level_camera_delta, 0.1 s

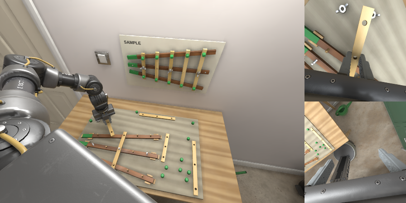R 519 242 65, 0 100 0, 84 0 -54, 110. L -273 693 484, 0 100 1, 88 0 47, 19. Base. Head 33 47. Camera 781, 0 73 69, 100 0 0

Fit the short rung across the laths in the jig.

R500500500 L503501436499548499481 B500500500
